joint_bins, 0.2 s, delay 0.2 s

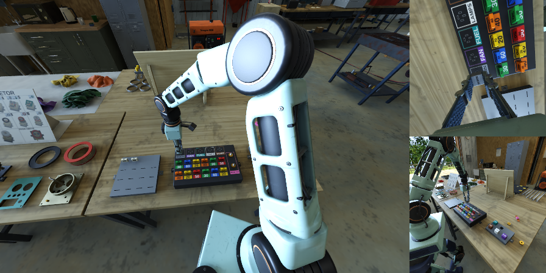R joints -32 35 28 100 -21 49 -44, 329 403 92, 0 0 -100, -92 -40 0, 26. Torso joints 375. Base. Camera -7 159 657, 61 20 -77, 31 -95 0

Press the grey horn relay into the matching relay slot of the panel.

128 130 127 129 127 126 128 1 128 128 128 128
